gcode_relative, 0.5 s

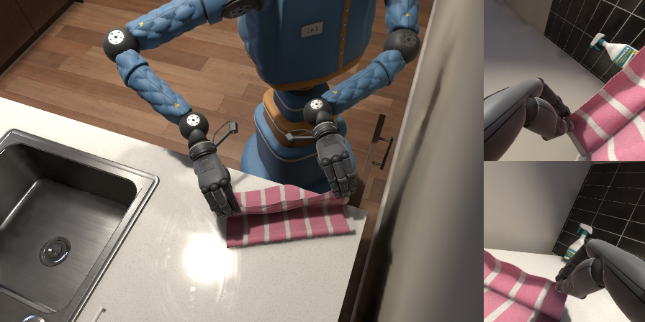R 548 -466 981, 64 12 -76, 76 -23 60, 0, tips 16 37 125, 24 49 124, 6 49 126, -13 48 121. L 611 -224 981, 82 -5 -58, -55 26 -80, 0, tips 17 -36 124, 24 -50 125, 6 -48 125, -13 -47 121. Camera 990 -549 1817, -55 15 -82, 38 92 -8

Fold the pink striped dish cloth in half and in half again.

T1 G91 G1 X-37.1 Y10.0 Z-23.5 A-1.4 B-4.3 C0.0 S0.0
T2 G91 G1 X-24.1 Y7.7 Z-23.9 A1.7 B2.3 C7.0 S0.0
